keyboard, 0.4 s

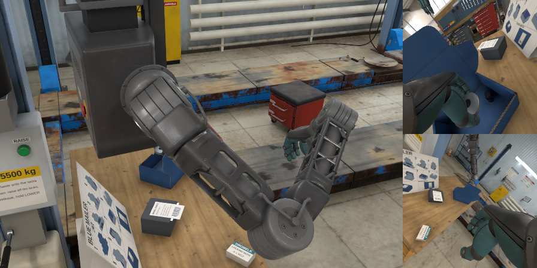R 282 641 937, 9 99 7, -53 -1 85, 43, tips 15 18 124, 21 75 125, 4 76 125, -13 76 122. L -176 941 1455, -1 100 0, -70 -1 72, 45, tips 15 -15 124, 21 -75 125, 4 -76 125, -13 -70 121. Base. Camera 1879, 0 51 86, 100 -1 0

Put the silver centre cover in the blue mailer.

R> x1 L> d20 f45 s9 x15
